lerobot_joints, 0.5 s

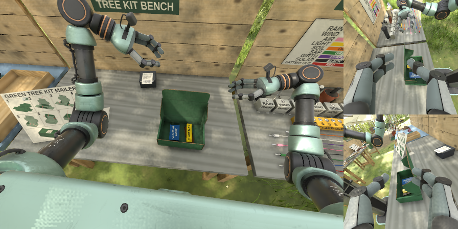R joints 33 26 79 100 -107 37, 532 -197 353, -10 94 -32, 96 0 -29, 49, tips 0 -34 145, 12 32 146, -12 32 146. L joints 46 13 104 76 -113 42, 537 109 479, 13 -81 -58, -98 0 -21, 28, tips 0 23 146, 12 -22 147, -12 -22 147. Torso joints 809. Base. Head 7 56. Camera 125 8 759, 55 7 -83, 12 -99 0
{"right_j1.pos": 33.1, "right_j2.pos": 25.9, "right_j3.pos": 78.8, "right_j4.pos": 99.6, "right_j5.pos": -107.2, "right_j6.pos": 36.7, "right_grip.pos": 39, "right_thumb_x.pos": 0.0, "right_thumb_y.pos": -34.0, "right_thumb_z.pos": 145.2, "right_index_x.pos": 11.5, "right_index_y.pos": 32.1, "right_index_z.pos": 146.3, "right_middle_x.pos": -11.5, "right_middle_y.pos": 32.2, "right_middle_z.pos": 146.5, "left_j1.pos": 45.6, "left_j2.pos": 12.7, "left_j3.pos": 103.6, "left_j4.pos": 75.9, "left_j5.pos": -112.7, "left_j6.pos": 41.6, "left_grip.pos": 22, "left_thumb_x.pos": 0.0, "left_thumb_y.pos": 23.1, "left_thumb_z.pos": 145.6, "left_index_x.pos": 11.5, "left_index_y.pos": -22.2, "left_index_z.pos": 146.6, "left_middle_x.pos": -11.5, "left_middle_y.pos": -21.7, "left_middle_z.pos": 146.8, "t1.pos": 809.4, "forward.pos": 0.0, "left.pos": 0.0, "turn_left.pos": 0.0, "pan.pos": 6.9, "tilt.pos": 56.2}

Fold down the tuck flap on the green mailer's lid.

{"right_j1.pos": 32.8, "right_j2.pos": 25.8, "right_j3.pos": 78.7, "right_j4.pos": 99.5, "right_j5.pos": -107.1, "right_j6.pos": 36.3, "right_grip.pos": 39, "right_thumb_x.pos": 0.0, "right_thumb_y.pos": -34.0, "right_thumb_z.pos": 145.2, "right_index_x.pos": 11.5, "right_index_y.pos": 32.5, "right_index_z.pos": 146.4, "right_middle_x.pos": -11.5, "right_middle_y.pos": 32.5, "right_middle_z.pos": 146.5, "left_j1.pos": 45.0, "left_j2.pos": 12.7, "left_j3.pos": 103.8, "left_j4.pos": 75.9, "left_j5.pos": -112.5, "left_j6.pos": 41.4, "left_grip.pos": 22, "left_thumb_x.pos": 0.0, "left_thumb_y.pos": 23.6, "left_thumb_z.pos": 145.6, "left_index_x.pos": 11.5, "left_index_y.pos": -22.2, "left_index_z.pos": 146.7, "left_middle_x.pos": -11.5, "left_middle_y.pos": -21.6, "left_middle_z.pos": 146.9, "t1.pos": 758.8, "forward.pos": -0.2, "left.pos": -0.2, "turn_left.pos": 0.0, "pan.pos": 6.8, "tilt.pos": 56.2}
